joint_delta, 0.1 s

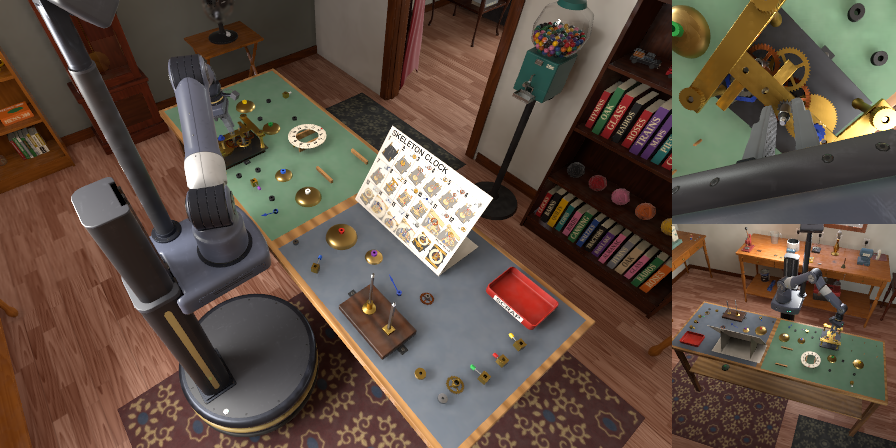R joints -66 58 56 -14 67 102, 343 513 126, 19 -11 -97, -50 -86 0, 20. Torso joints 577. Base. Camera -109 -792 1099, 38 52 -77, 80 -60 -1

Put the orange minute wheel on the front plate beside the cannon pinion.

R500491496501513497504 B500500500
